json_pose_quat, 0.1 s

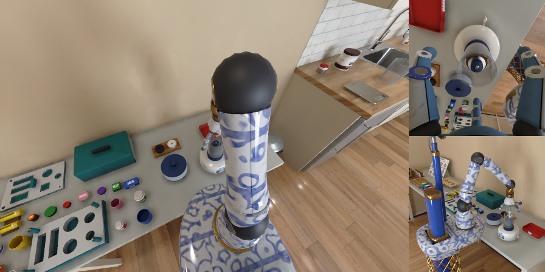R 423 -57 218, 0 0 -100, -100 10 0, 142, tips 0 -84 145, 74 42 145, -74 43 144. Base. Head -17 53. Camera 11 130 829, 58 -17 -80, -29 -96 0
{"arm": {"position": [0.423, -0.057, 0.218], "rotation": [0.001, -0.672, 0.740, 0.000], "gripper": 0.142, "thumb": [0.000, -0.084, 0.145], "index": [0.074, 0.042, 0.145], "middle": [-0.074, 0.043, 0.144]}, "base": [0.000, 0.000, 0.000], "head": [-0.292, 0.919]}

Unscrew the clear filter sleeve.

{"arm": {"position": [0.423, -0.057, 0.196], "rotation": [0.002, -0.675, 0.738, -0.001], "gripper": 0.135, "thumb": [0.000, -0.075, 0.146], "index": [0.065, 0.038, 0.146], "middle": [-0.065, 0.038, 0.146]}}
